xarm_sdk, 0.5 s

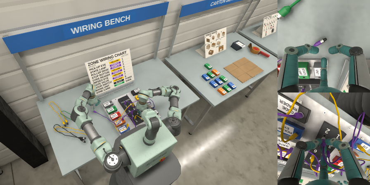R 355 -200 101, -1 0 -100, 3 100 0, 8, tips 0 -14 146, 10 6 146, -9 5 146. L 629 104 55, 0 1 -100, 86 51 0, 30, tips 0 22 132, 20 -11 133, -20 -11 133. Base. Camera -242 334 1332, 49 -40 -77, -54 -84 9
right.set_servo_cartesian([355.3, -199.7, 101.0, -179.8, -0.3, 178.4])
right.set_gripper_position(48)
right.move_thumb(0.0, -13.7, 146.1)
right.move_index(10.1, 6.4, 146.0)
right.move_middle(-8.9, 5.1, 146.4)
left.set_servo_cartesian([628.8, 103.5, 55.4, 179.8, -0.2, 121.0])
left.set_gripper_position(177)
left.move_thumb(0.0, 22.5, 132.1)
left.move_index(19.7, -11.3, 132.7)
left.move_middle(-20.3, -11.2, 132.5)
base.move(0.0, 0.0, 0.0)

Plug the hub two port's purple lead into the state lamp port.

right.set_servo_cartesian([355.7, -195.1, 78.2, -180.0, -1.8, 178.4])
right.set_gripper_position(0)
right.move_thumb(0.0, 2.9, 136.7)
right.move_index(-10.1, -5.8, 131.6)
right.move_middle(12.0, -7.6, 131.0)
left.set_servo_cartesian([628.5, 121.5, 6.1, 179.9, -0.3, 122.9])
left.set_gripper_position(179)
left.move_thumb(0.0, 22.1, 132.0)
left.move_index(19.5, -11.4, 132.4)
left.move_middle(-20.3, -11.1, 132.6)
base.move(0.0, 0.1, 0.0)
